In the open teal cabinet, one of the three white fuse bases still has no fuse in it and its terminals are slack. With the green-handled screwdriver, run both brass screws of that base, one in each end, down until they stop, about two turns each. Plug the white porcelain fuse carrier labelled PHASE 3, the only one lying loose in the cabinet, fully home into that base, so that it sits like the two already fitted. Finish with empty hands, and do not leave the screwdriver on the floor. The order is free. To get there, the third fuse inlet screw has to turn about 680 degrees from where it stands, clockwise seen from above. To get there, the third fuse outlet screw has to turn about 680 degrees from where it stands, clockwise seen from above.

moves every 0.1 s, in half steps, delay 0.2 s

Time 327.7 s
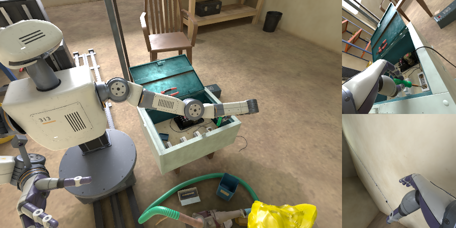C546 R448597281600499494494459409096t515488623i521606624m504606625r487607622l472604602e342563283 L574703434474596495562513423009t514466624i523445624m506439626r490457556l478459551e523647399

hold
L500502496
L502502494
L502498494
L502494498
hold
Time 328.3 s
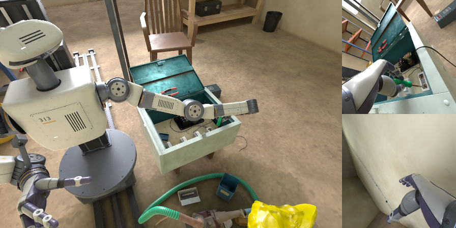C546 R448597281600499494494459409096t515488623i521606624m504606625r487607622l472604602e342563283 L574703434474596495562513423009t514466624i523445624m506439626r490457556l478459551e523647399

hold
hold
L498500500502500500500
L496500498504500500500
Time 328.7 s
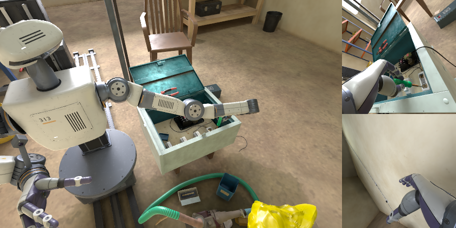C546 R448597281600499494494459409096t515488623i521606624m504606625r487607622l472604602e342563283 L575702434474596495562513423009t514466624i523445624m506439626r490457556l478459551e523646398

L496500498506500500500
L498500498506500498500
hold
hold
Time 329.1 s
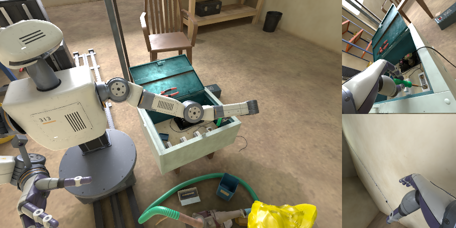C546 R448597281600499494494459409096t515488623i521606624m504606625r487607622l472604602e342563283 L574702434474597499562516423009t514466624i523445624m506439626r490457556l478459551e522649396

hold
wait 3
L500502500
Lt499491497i500503499m500508496
L500502500
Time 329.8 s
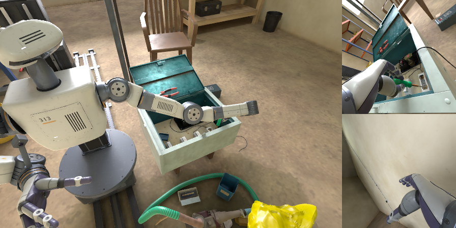C546 R448597281600499494494459409096t515488623i521606624m504606625r487607622l472604602e342563283 L574703433475597499562516423009t514466624i523445624m506439626r490457556l478459551e522649396

hold
hold
hold
hold
